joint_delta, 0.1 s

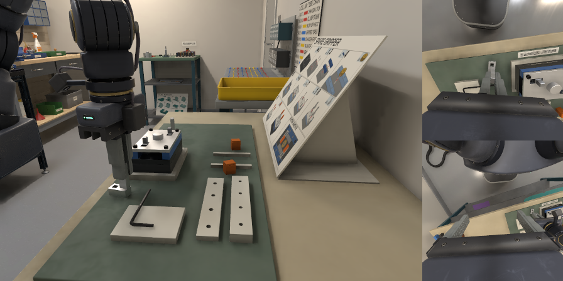R joints -48 -4 -9 113 -16 84 43, 274 -121 320, 0 0 -100, 0 100 0, 110. L joints -4 39 8 111 -39 41 44, 422 135 58, 0 0 -100, -1 100 0, 9. Torso joints 535. Base. Camera 693 -208 266, -29 89 -36, 95 31 -1

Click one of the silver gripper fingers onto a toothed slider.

L502478510498515523487491 B500500500
